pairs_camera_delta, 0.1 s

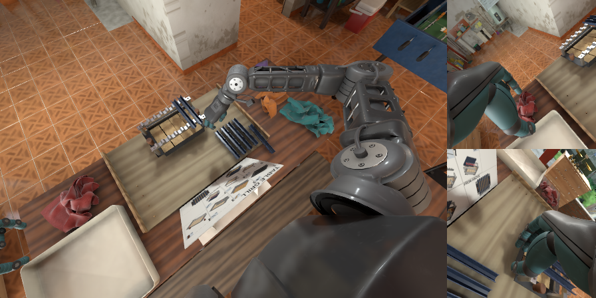R -29 -115 705, -1 21 98, -79 60 -13, 27, tips 15 25 125, 24 67 125, 6 68 126, -10 40 66. L -445 205 353, 0 37 93, 48 82 -33, 40, tips 15 -9 124, 15 -84 125, 7 -43 74, -10 -40 66. Base. Head -50 68. Camera 1659, 0 -37 -93

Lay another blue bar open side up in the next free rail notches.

R: position x=+33 y=+23 z=+11 rotation rx=-0.1 ry=+0.2 rz=-0.5 grip=+1 thumb thumb_x=+0 thumb_y=+0 thumb_z=+0 index index_x=+0 index_y=+0 index_z=+0 middle middle_x=+0 middle_y=+0 middle_z=+0 ring ring_x=+0 ring_y=+0 ring_z=+0 | L: position x=+0 y=+0 z=+0 rotation rx=-0.1 ry=-0.1 rz=+0.0 grip=-1 thumb thumb_x=+0 thumb_y=+0 thumb_z=+0 index index_x=-1 index_y=+0 index_z=+0 middle middle_x=+0 middle_y=+0 middle_z=+0 ring ring_x=+0 ring_y=+0 ring_z=-1 | base forward=+0 left=+0 turn_left=+0.0
